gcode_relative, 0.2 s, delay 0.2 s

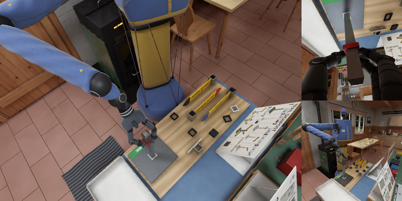R 818 -295 1077, 48 24 -84, -22 96 15, 31, tips 0 -29 177, 15 30 178, -15 19 177. Base. Camera 1137 -293 1922, -52 8 -85, 30 95 -10

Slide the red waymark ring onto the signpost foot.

G91 G1 X0.1 Y0.8 Z-43.1 A0.0 B0.0 C0.0 S15.5
M100 (thumb) 0.0 1.1 0.2
M100 (index) 0.0 -2.0 -1.0
M100 (middle) 0.0 -1.3 -0.1
